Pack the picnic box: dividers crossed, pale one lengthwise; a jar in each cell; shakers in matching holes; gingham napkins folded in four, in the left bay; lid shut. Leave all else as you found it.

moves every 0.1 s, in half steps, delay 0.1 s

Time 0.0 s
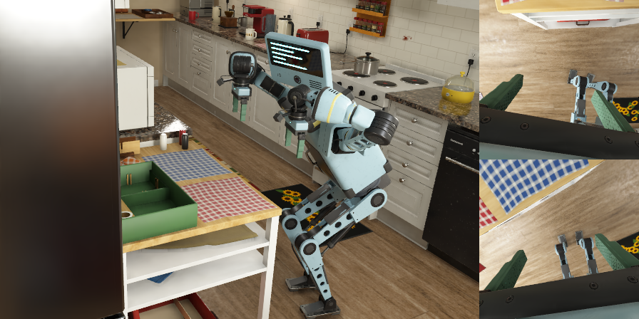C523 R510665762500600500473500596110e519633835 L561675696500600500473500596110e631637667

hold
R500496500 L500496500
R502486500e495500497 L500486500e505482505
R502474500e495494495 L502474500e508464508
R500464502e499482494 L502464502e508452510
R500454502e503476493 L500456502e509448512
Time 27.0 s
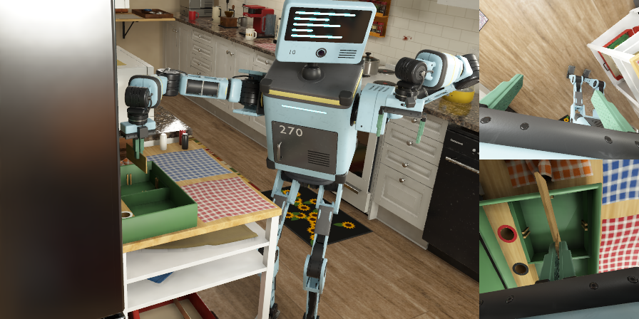C523 R424676661500600501581499558003e438627736 L634632628500600499407501536110e695586675

R506502482500510500500
R502502491
R500500498
hold
hold
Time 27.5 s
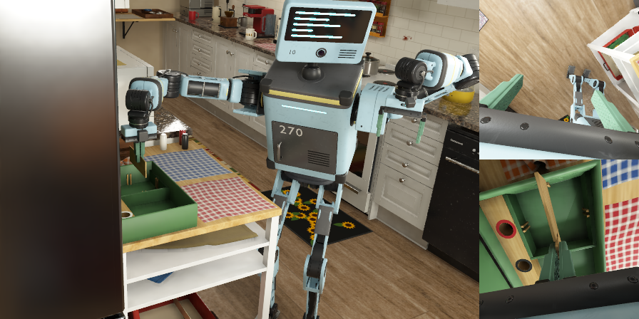C523 R425677656500600501586499551003e439626732 L633632628500600500407501536110e695586675

hold
R500502500
R498504500
R496508499
R496510499498500502500
R496512499
R496510499
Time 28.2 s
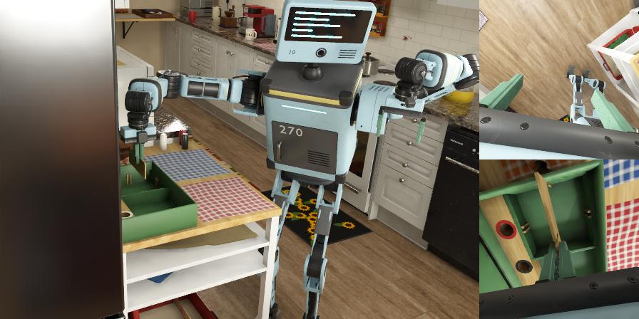C523 R425678656500600500586500552003e439627732 L634632628500600500407500536110e695586675

R498510498
R498510500
R498512500
R498512500
R500512500
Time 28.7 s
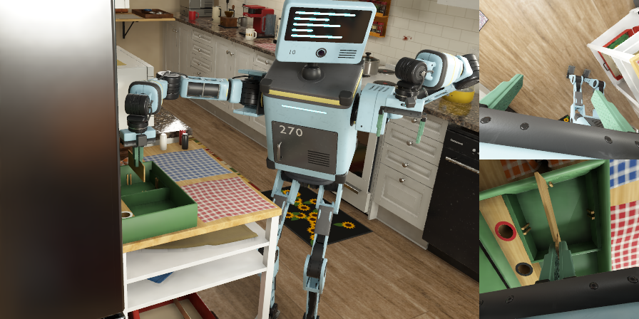C523 R424681656499600500586501552003e439628732 L634632628500600500407500536110e695586675

R500512500
R500510500
R500510500
R500512500
R500512500
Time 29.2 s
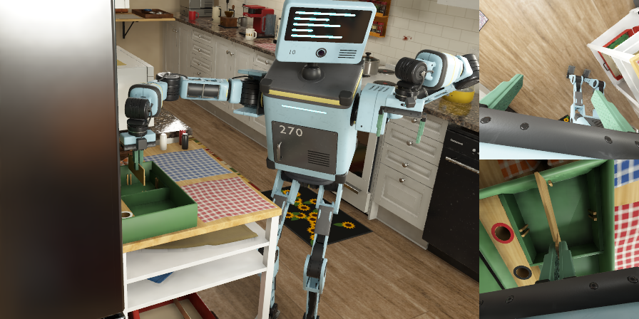C523 R424684656499600500586501552003e438629732 L634632628500600500407500536110e695586675

R500510500
R500508500
R500506500
R500504500
hold
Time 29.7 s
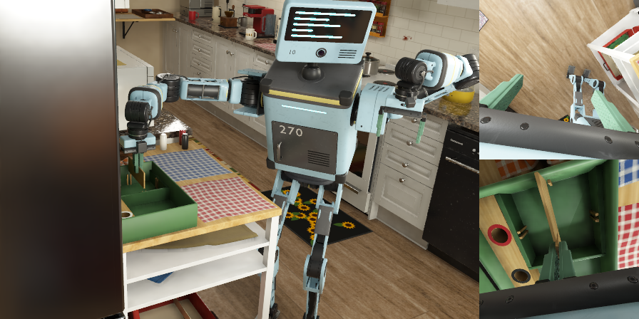C523 R424687656499600500586501552003e438630732 L634632628500600500407500536110e695586675

hold
hold
R500502500
R500504500
R500508500
R500510502
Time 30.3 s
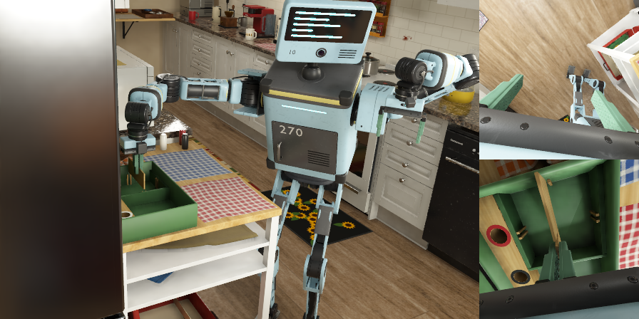C523 R424688656499600500586501552003e438631732 L634632628500600500407500536110e695586675

R500512502
R500512500
R500512500
R500510500
R500510500
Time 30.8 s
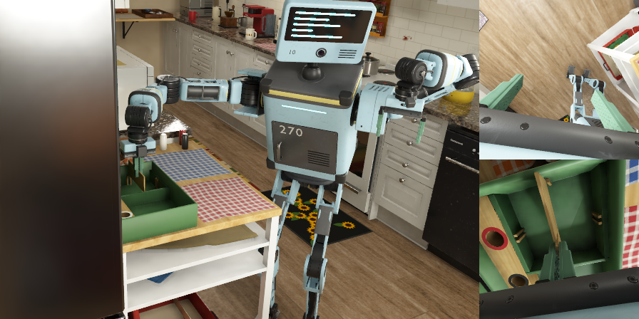C523 R424691656499600500586501552003e438632732 L634632628500600500407500536110e695586675

R500510500
R500512500
R500512500
R500512500
R500510500
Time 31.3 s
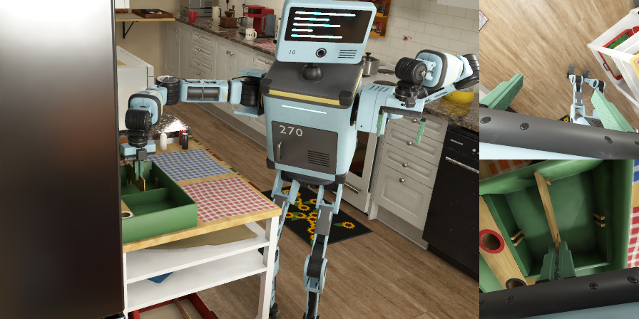C523 R424694656499600500586501552003e438633732 L634632628500600500407500536110e695586675

R500510500
R500512500
R500512500
R500510500
R500510500e500498500
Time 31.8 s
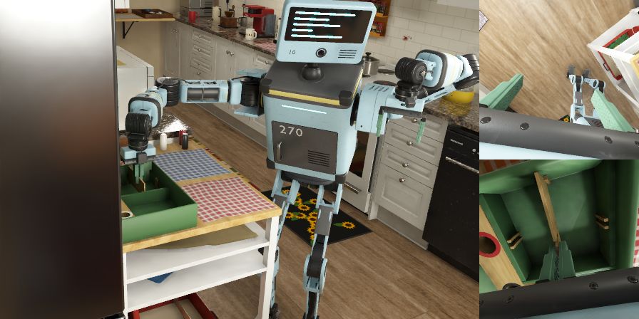C523 R424697656499600500586501552003e438634732 L634632628500600500407500536110e695586675

R500512500e501496496
R500510498
R500510498
R500514502
R500510500
